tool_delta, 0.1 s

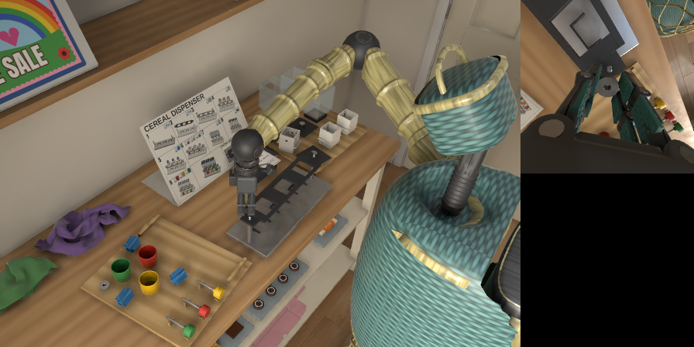R -9 1052 1011, 0 100 -1, 3 -1 -100, 26. Base. Camera 1229, 2 67 74, 100 -3 0

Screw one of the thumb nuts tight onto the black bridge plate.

R506500506500500500475 B500500500
